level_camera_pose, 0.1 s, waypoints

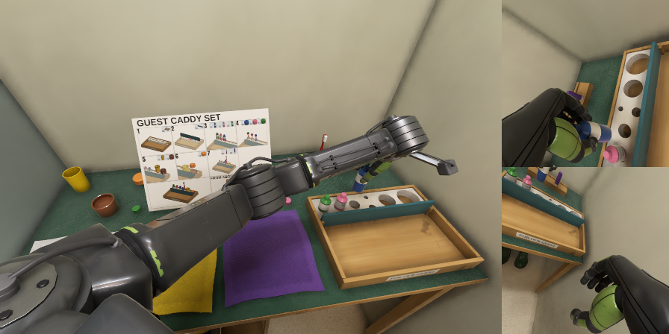R 509 414 42, 2 100 -2, 28 1 96, 42, tips 15 18 124, 21 75 125, 4 75 125, -12 76 122, -28 78 109. L 321 438 451, -18 98 10, -55 -1 -84, 25, tips 15 -26 124, 21 -65 126, 3 -66 126, -12 -60 122, -28 -61 109. Base. Head 30 42. Camera 609, 0 67 74, 100 0 0
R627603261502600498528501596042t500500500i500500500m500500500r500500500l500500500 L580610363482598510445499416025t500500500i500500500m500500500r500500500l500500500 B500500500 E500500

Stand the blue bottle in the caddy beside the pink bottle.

R627603261502600499528501596042t500499500m500501500 L584615362483598510446499416011t501488497i499509498m500505499r500499500 E499500
